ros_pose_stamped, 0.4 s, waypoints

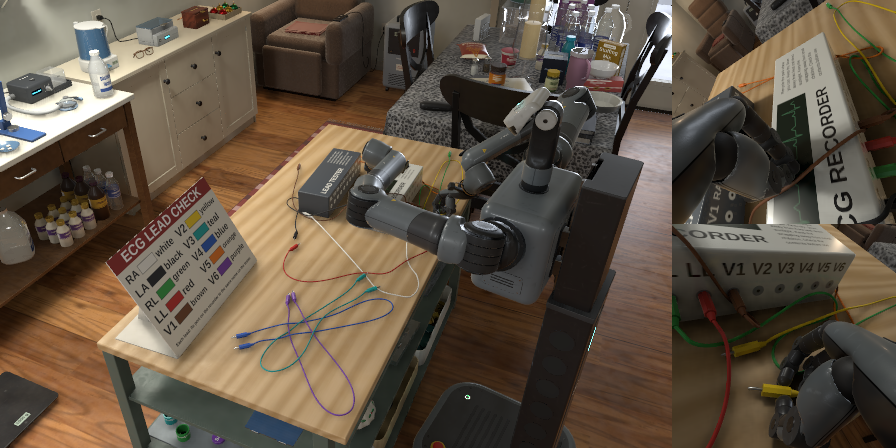R 395 -309 -1, 12 29 -95, 77 -63 -10, 2, tips 17 32 108, 25 57 109, 6 44 75, -13 40 66. L 573 -202 101, 0 0 -100, -50 87 0, 0, tips 15 -45 122, 24 -49 124, 6 -50 125, -13 -48 121. Base. Camera -229 1270 1129, 45 -69 -57, -84 -55 0
right_pose: {position: {x: 0.3946, y: -0.3092, z: -0.0008}, orientation: {x: -0.896, y: -0.415, z: -0.116, w: 0.108}}
right_gripper: {position: 0.0015}
right_thumb: {thumb_x: 0.0170, thumb_y: 0.0324, thumb_z: 0.1080}
right_index: {index_x: 0.0248, index_y: 0.0568, index_z: 0.1094}
right_middle: {middle_x: 0.0056, middle_y: 0.0440, middle_z: 0.0746}
right_ring: {ring_x: -0.0131, ring_y: 0.0402, ring_z: 0.0663}
left_pose: {position: {x: 0.5726, y: -0.2018, z: 0.1012}, orientation: {x: -0.258, y: 0.966, z: 0.000, w: 0.001}}
left_gripper: {position: 0.0000}
left_thumb: {thumb_x: 0.0146, thumb_y: -0.0445, thumb_z: 0.1220}
left_index: {index_x: 0.0237, index_y: -0.0492, index_z: 0.1243}
left_middle: {middle_x: 0.0056, middle_y: -0.0500, middle_z: 0.1249}
left_ring: {ring_x: -0.0126, ring_y: -0.0477, ring_z: 0.1210}
base: {forward: 0.0000, left: 0.0000, turn_left: 0.000}

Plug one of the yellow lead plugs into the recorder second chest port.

right_pose: {position: {x: 0.3945, y: -0.3090, z: -0.0020}, orientation: {x: -0.896, y: -0.415, z: -0.116, w: 0.109}}
right_gripper: {position: 0.0000}
right_thumb: {thumb_x: 0.0194, thumb_y: 0.0474, thumb_z: 0.1005}
right_index: {index_x: 0.0237, index_y: 0.0421, index_z: 0.1005}
right_middle: {middle_x: 0.0056, middle_y: 0.0440, middle_z: 0.0716}
right_ring: {ring_x: -0.0131, ring_y: 0.0402, ring_z: 0.0633}
left_pose: {position: {x: 0.5728, y: -0.2020, z: 0.1006}, orientation: {x: -0.258, y: 0.966, z: -0.001, w: 0.001}}
left_thumb: {thumb_x: 0.0205, thumb_y: -0.0692, thumb_z: 0.1098}
left_index: {index_x: 0.0218, index_y: -0.0323, index_z: 0.1158}
left_middle: {middle_x: 0.0056, middle_y: -0.0406, middle_z: 0.1198}
left_ring: {ring_x: -0.0130, ring_y: -0.0476, ring_z: 0.1210}
